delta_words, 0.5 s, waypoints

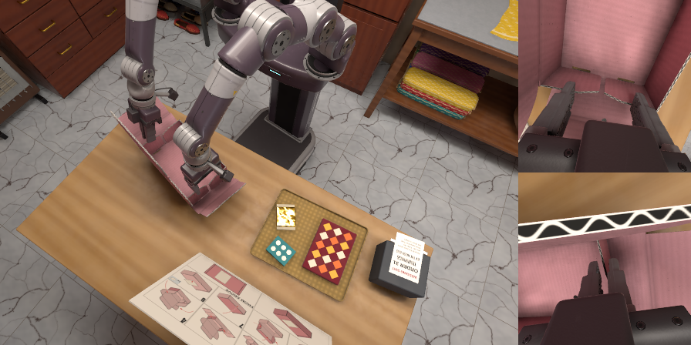R -335 769 475, -15 94 -29, -70 10 71, 13. L -144 774 329, -1 100 -1, 68 1 73, 74. Base. Camera 1656, 1 91 42, 100 -1 0

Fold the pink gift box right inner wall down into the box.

R left 24 up 32 away 34 tipnear 5 cw 1 tipright 15 open 11 L right 1 down 11 away 1 tipaway 0 open 1 B500500500
